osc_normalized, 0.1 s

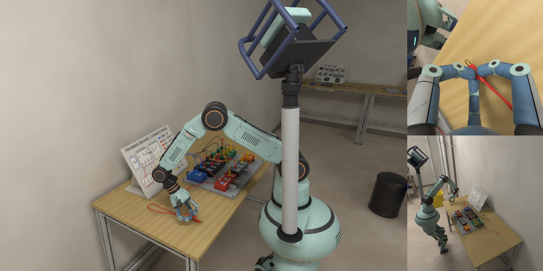R 326 220 867, -55 -13 -83, 80 19 -56, 7, tips 0 -8 129, 12 5 132, -12 5 132. Base. Camera -208 976 1661, 49 -78 -39, -85 -53 0

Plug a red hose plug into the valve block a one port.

[0.000, 0.001, 0.033, 0.000, 0.000, 0.000, 1.00, 0.000, 0.000, 0.000, 0.000, 0.000, 0.000, 0.000, 0.000, 0.000, 0.000, 0.000, 0.000]
